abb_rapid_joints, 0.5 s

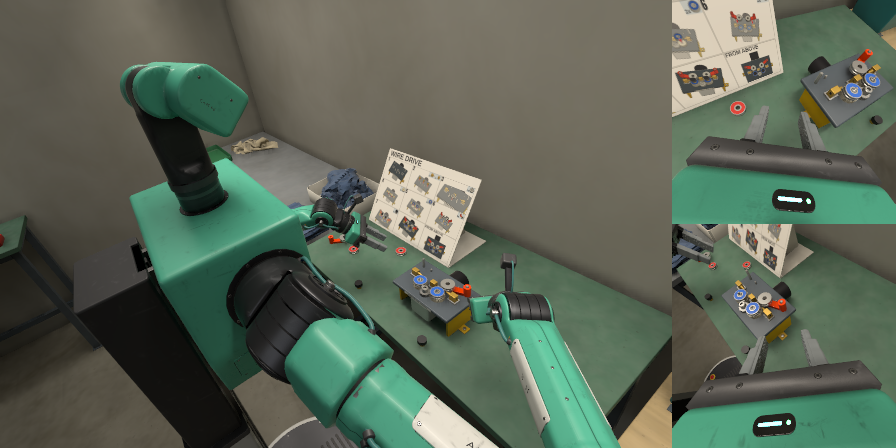R joints 33 72 -53 127 -106 37 -10, 493 -224 197, 41 62 -66, 83 -56 0, 50. L joints 7 44 -29 128 -145 55 10, 510 172 142, 61 -47 -64, -61 -79 0, 44. Torso joints 778. Base. Camera -4 -575 851, 37 74 -56, 82 -54 -18
T_ROB_R: MoveAbsJ [32.8,71.9,-52.7,126.8,-105.8,36.8,-9.8], vmax, fine, tool0;
T_ROB_R: g_MoveTo 50.1;
T_ROB_L: MoveAbsJ [6.6,44.1,-28.9,127.6,-145.2,54.9,10.2], vmax, fine, tool0;
T_ROB_L: g_MoveTo 44.2;
Set_torso [778.2];
Set_base [0.0,0.0,0.0];

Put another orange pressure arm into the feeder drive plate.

T_ROB_R: MoveAbsJ [32.9,71.8,-52.7,126.8,-105.8,36.9,-9.7], vmax, fine, tool0;
T_ROB_L: MoveAbsJ [-12.3,54.7,-13.3,127.6,-145.9,43.3,16.2], vmax, fine, tool0;
Set_base [0.0,0.1,0.0];
